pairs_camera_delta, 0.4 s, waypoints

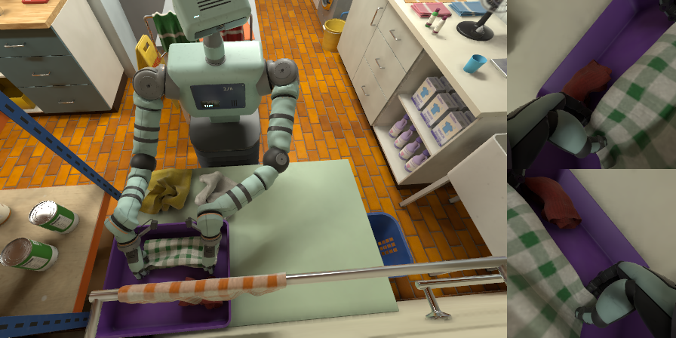R -366 333 791, 0 53 85, 16 84 -52, 21, tips 12 22 105, 17 55 105, 3 56 106. L -148 321 802, -1 52 85, 1 -85 52, 18, tips 13 -25 104, 18 -55 105, 4 -56 105. Base. Camera 1716, 1 -50 -86

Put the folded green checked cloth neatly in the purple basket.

R: position x=+0 y=+3 z=+0 grip=+18 thumb thumb_x=+0 thumb_y=-12 thumb_z=-1 index index_x=+1 index_y=+5 index_z=+0 middle middle_x=+0 middle_y=+5 middle_z=+0 | L: position x=+0 y=+2 z=+0 rotation rx=+0.1 ry=-0.1 rz=-0.1 grip=+21 thumb thumb_x=+0 thumb_y=+15 thumb_z=+0 index index_x=+0 index_y=-5 index_z=+0 middle middle_x=+0 middle_y=-4 middle_z=+0 | base forward=+0 left=-1 turn_left=+0.0
